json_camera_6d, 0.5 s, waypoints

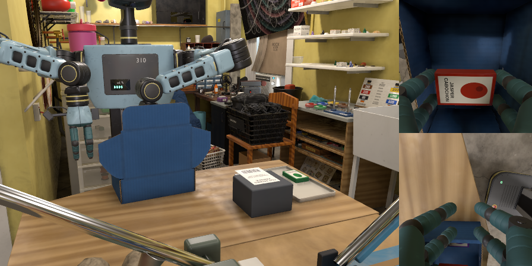R -330 56 966, 4 98 17, -37 -14 92, 21, tips 19 -19 131, 19 19 131, -19 19 132, -19 -19 131. L -140 92 1012, 1 97 24, 40 22 -89, 70, tips 19 43 131, 19 -43 131, -19 -44 131, -19 43 131. Base. Camera 1290, -1 -97 -24
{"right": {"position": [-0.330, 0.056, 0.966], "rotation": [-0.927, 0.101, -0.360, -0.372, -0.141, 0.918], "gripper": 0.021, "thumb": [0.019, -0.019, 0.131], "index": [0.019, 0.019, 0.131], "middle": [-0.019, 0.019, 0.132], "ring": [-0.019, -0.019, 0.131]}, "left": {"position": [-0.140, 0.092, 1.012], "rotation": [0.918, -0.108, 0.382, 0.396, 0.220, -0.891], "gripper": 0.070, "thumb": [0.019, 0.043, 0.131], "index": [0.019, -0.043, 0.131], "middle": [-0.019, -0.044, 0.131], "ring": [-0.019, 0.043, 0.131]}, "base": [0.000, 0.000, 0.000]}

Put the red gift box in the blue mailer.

{"right": {"position": [-0.330, 0.056, 0.966], "rotation": [-0.927, 0.100, -0.361, -0.372, -0.142, 0.917], "gripper": 0.021, "thumb": [0.019, -0.019, 0.131], "index": [0.019, 0.018, 0.131], "middle": [-0.019, 0.019, 0.131], "ring": [-0.019, -0.018, 0.131]}, "left": {"position": [-0.139, 0.149, 1.026], "rotation": [0.918, -0.107, 0.382, 0.397, 0.219, -0.891], "gripper": 0.055, "thumb": [0.019, 0.040, 0.131], "index": [0.019, -0.039, 0.131], "middle": [-0.019, -0.039, 0.131], "ring": [-0.019, 0.037, 0.131]}, "base": [0.000, 0.000, 0.000]}
